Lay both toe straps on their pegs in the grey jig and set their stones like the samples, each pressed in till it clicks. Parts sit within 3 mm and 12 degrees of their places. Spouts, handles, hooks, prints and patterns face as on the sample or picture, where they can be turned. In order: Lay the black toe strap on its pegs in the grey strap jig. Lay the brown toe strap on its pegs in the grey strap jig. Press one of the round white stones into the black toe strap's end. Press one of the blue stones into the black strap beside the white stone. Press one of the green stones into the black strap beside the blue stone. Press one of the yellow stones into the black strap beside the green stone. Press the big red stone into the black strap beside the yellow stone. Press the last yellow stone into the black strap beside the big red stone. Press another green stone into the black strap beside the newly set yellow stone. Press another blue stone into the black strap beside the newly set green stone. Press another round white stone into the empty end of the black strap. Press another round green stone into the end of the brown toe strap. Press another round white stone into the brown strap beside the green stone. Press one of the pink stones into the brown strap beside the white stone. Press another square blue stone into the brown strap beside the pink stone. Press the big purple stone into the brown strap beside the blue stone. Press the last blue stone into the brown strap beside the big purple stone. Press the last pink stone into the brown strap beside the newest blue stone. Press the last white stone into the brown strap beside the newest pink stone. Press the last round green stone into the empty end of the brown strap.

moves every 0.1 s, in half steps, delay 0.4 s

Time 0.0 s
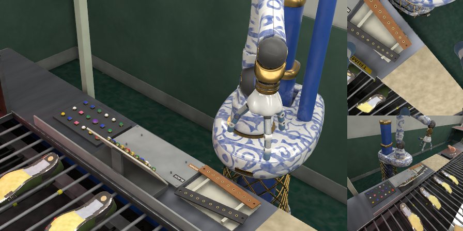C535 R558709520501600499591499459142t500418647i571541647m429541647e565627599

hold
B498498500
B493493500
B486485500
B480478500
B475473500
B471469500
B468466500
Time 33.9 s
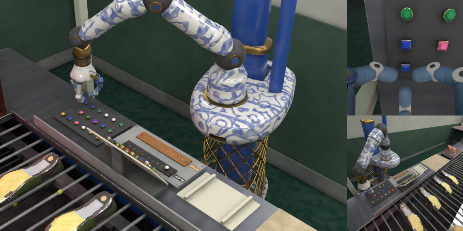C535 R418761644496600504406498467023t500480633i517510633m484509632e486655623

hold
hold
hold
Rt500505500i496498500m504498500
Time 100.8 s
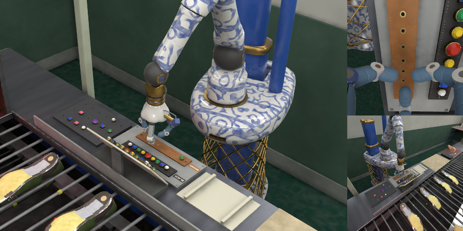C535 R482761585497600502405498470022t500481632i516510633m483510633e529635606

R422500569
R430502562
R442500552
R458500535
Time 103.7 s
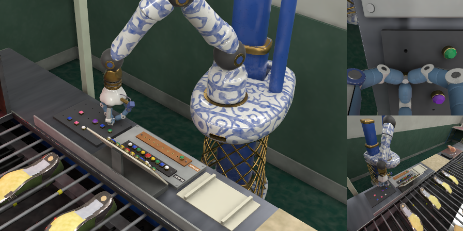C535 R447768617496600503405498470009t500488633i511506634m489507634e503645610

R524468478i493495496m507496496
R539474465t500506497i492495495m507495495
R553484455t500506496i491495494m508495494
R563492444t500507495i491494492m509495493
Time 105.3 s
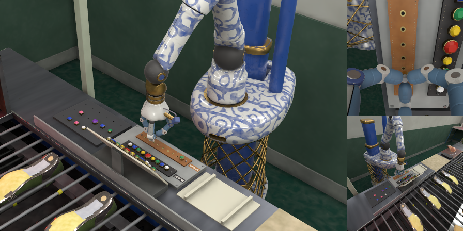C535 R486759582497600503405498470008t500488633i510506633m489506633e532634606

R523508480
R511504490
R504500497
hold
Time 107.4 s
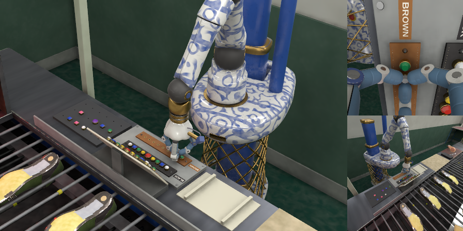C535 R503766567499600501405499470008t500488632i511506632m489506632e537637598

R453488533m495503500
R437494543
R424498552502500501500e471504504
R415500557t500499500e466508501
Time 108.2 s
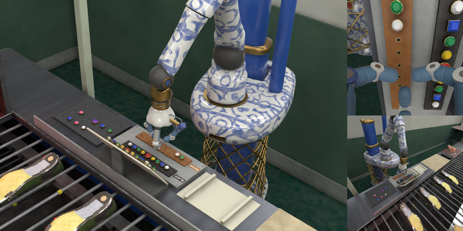C535 R487761578499600502405499470022t500481632i517509632m483509632e533635604

R413500560501500503500
R412500562
R410502561
R410502561
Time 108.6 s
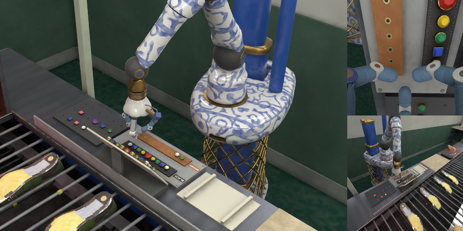C535 R468761592499600502405499470023t500480632i517509632m483510632e522638605

R413500560
R413500560
R411500559
R414502558501500503500
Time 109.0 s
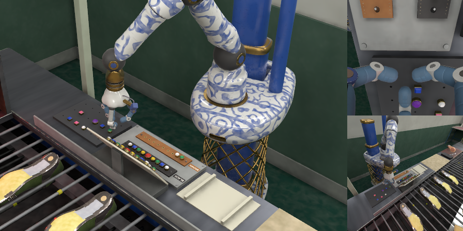C535 R448761605498600502405499469023t500480632i517509632m483510632e510642607

R423500554
R436500545
R454500531
R471500519
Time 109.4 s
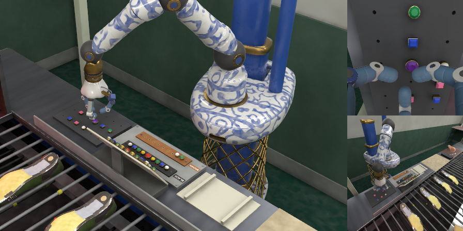C535 R429761618498600503405499469023t500480632i517509632m483510632e497649611

R487500509
hold
hold
hold
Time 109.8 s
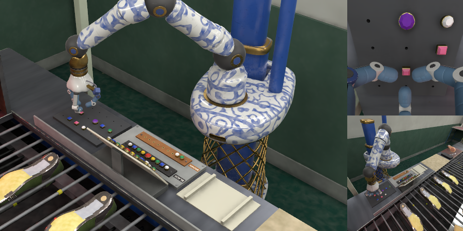C535 R417761627497600503405498469023t500480632i517509632m483510632e488656615

R502518496
R504534497
R503532499
R503520499
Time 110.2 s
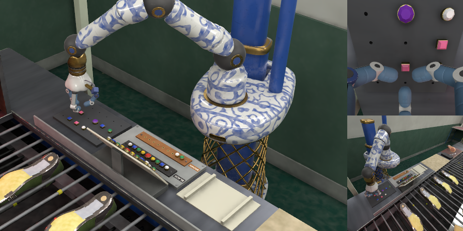C535 R416761628497600503405498469023t500480632i517509632m483510632e487657616

R500512500
hold
R500500500
hold
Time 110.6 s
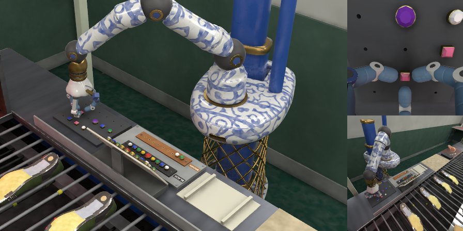C535 R417766627497600503405498469023t500480632i517509632m483510632e485659615

hold
hold
Rt500505500i496498500m504498500
hold
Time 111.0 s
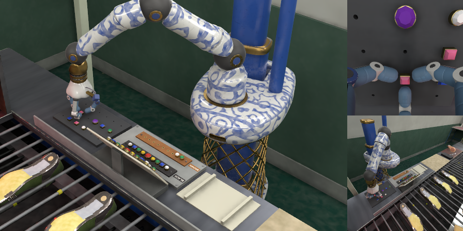C535 R417767627497600503405498469023t500480632i517509632m483510632e485659615

Rm504498500
Rt500504500i496498500m504498500
Ri496498500m504498500
Rt500504500m504498500
Rt500501499i497498498m503498498
Rt500502498i495497496m504497496
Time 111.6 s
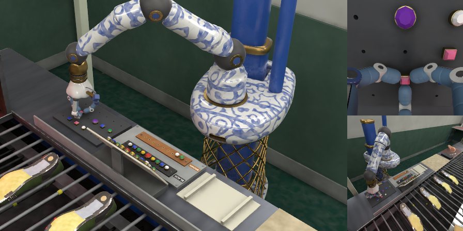C535 R417767627497600503405498469015t500485632i514508632m486508632e485659615

R500494500
R500480500
R506470496t500504497m505498496
R520468487i494497496m506497496
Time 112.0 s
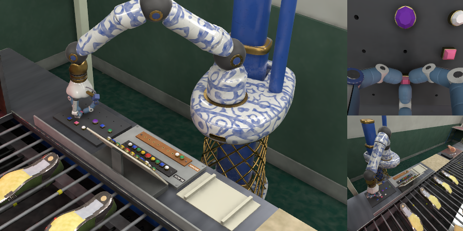C535 R417767627497600503405498469011t500487633i512507633m488507633e485659615

R536470475
R553478464499500497500t500505496i493496495m507496495e544468479
R566486454
R576494448t500507496i491495494m509495494
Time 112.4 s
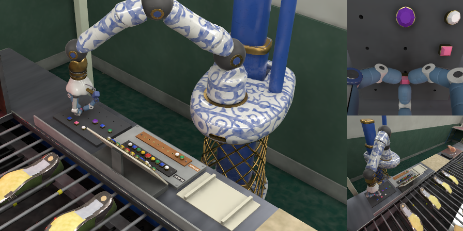C535 R417764627496600503405498469011t500486633i512507632m488506632e486657615

R582498444
R585498443499500497500t500508495i490494493m510495493
R585498443t500508494i489494492m511494492
R583498443499500497500
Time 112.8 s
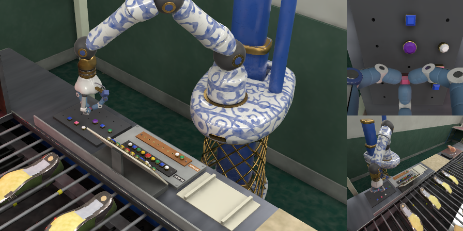C535 R428759620497600502405498469011t500486632i512507632m488507632e495650612

R583498443499500497500t500509493i488493490m512493491
R582498444
R582500444497500496500
R585500443
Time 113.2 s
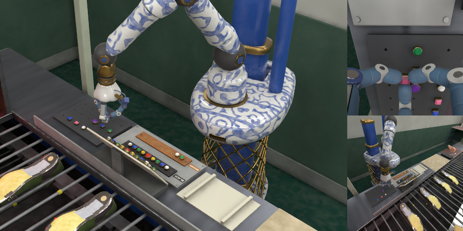C535 R446759607498600502405498470011t500486632i512507632m488507632e508643608

R585498443
R585498443
R582500444499500497500
R582500444497500496500
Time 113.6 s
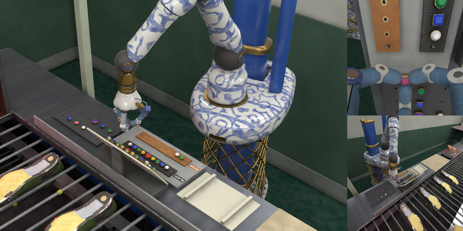C535 R464759595499600501405499470011t500486632i512507632m488507632e519638607

R576502448
R568508455
R552512465
R534510476497500496500
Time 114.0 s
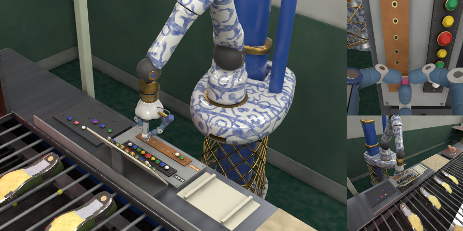C535 R482759582500600500405500470011t500486632i512507632m488507632e529635607

R520506487
hold
hold
hold
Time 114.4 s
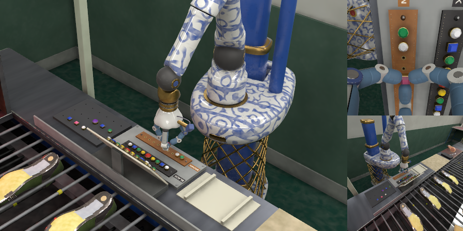C535 R497760573501600500405501470011t500486632i512507632m488507632e535634605

R501510498
R504520497
R503520499
R502516501
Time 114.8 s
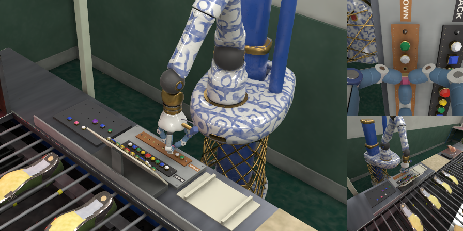C535 R500761571502600499405502470011t500486632i512507632m488507632e535635604

R499518502
R499520502
R499516502
hold
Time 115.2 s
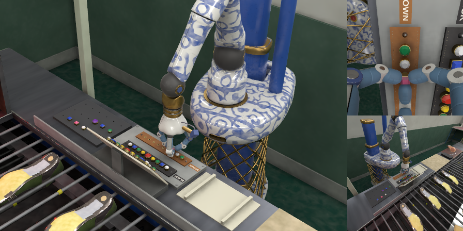C535 R500764570502600499405502470011t500486632i512507632m488507632e534636602

hold
R502504501t500507496i490495494m510495494
R502496501t500502499i496498498m504498498
R502486501t500499500i501500500m499500500
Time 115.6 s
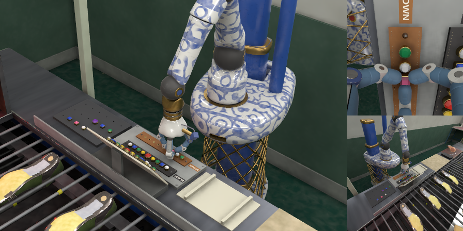C535 R500767571502600498405501470012t500486632i513507631m488507631e533637600

R497476501t500498500i501501500m499501500
R486474506t500497500i502501500m498501500
R469478514501500503500t500496500i503502500m496503500
R450484525i503502501m496502501
R432492534502500501500t500498501m497502501
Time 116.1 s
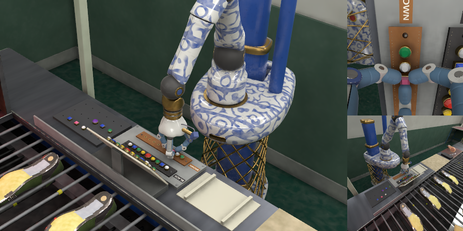C535 R500766571502600499405502470012t500486632i513507632m488506632e534636601

R417498542502500501500m498501501
R409500545i501501501
R408500547502500501500
R408500547e456518490
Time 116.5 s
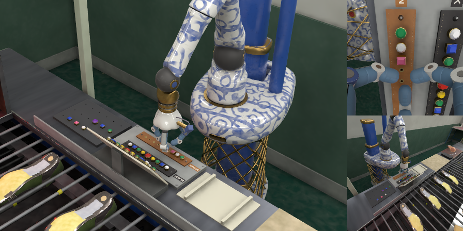C535 R494761574501600499405501470019t500482632i515508631m485508632e533635605

R406500548503500504500e453520491
R406500548e449522495
R406502548
R407502546
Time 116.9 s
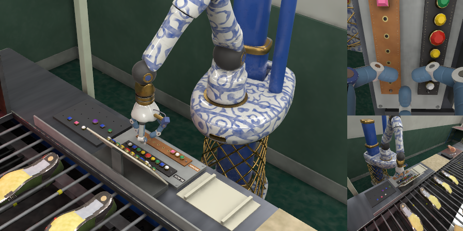C535 R475760583501600500405501470022t500481633i516509633m484509633e524637605

R407500546501500503500
R408500549
R408502549501500503500
R406502548
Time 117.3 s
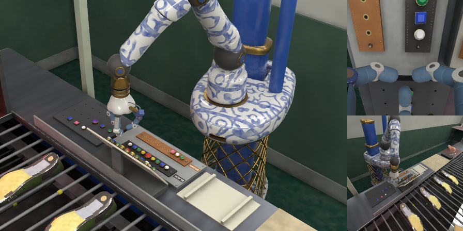C535 R455760594500600501405500469022t500481633i517509633m484509633e512642604

R406500548503502504500
R408500547
R418500540
R432502534500500504500
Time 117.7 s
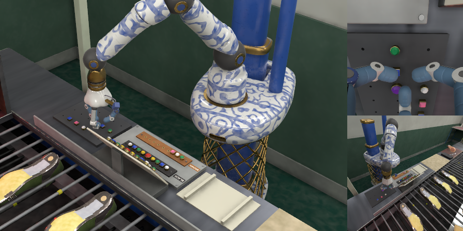C535 R434760604499600501405500469022t500481633i517509633m484509633e499649606

R453502524
R471500515
R486498506501500503500
hold
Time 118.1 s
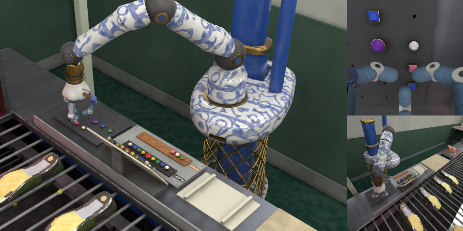C535 R415760614498600503405499470022t500481633i517509633m484509633e487659610

hold
hold
R501518498
R504536497
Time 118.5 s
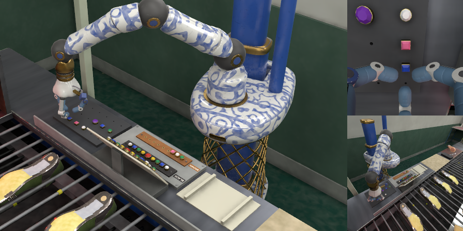C535 R408760618497600503405498470022t500481633i517509633m484509633e483663612

R501534498
R500520500
R502510501
hold
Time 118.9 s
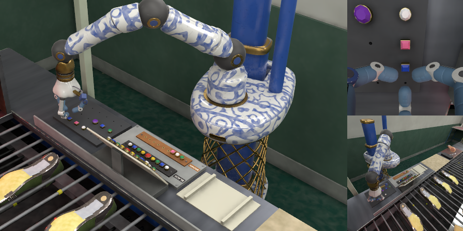C535 R408762618496600503405497470022t500481633i517509633m484509633e482664612

R500500500
hold
Rt500503500i497499500m502499500
Rt500505500i495497500m504498500
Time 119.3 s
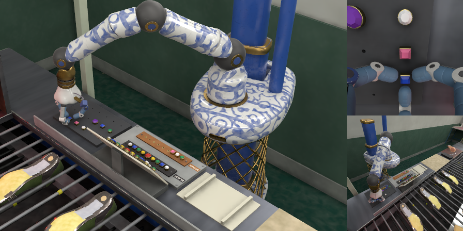C535 R408767618496600503405497470022t500481633i517509633m484509633e481666611

Rt500505500
Rt500505500i495497500m504498500
Rt500502500i495497500m504497500
Rt500499500i500500499m504497500
Rt500502498i497498497m502499498
Rt500504497i494497495m505498496
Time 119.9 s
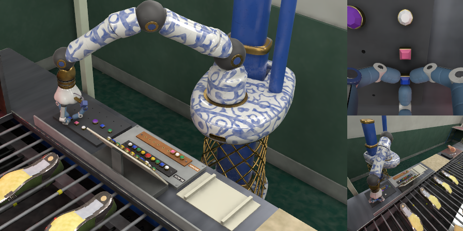C535 R408767618496600503405497470014t500485633i513508633m486508633e481666611

R500498500
R500488500i494496496
R503474499t500505497i494495496m505497496
R515468492t500506497i493494495
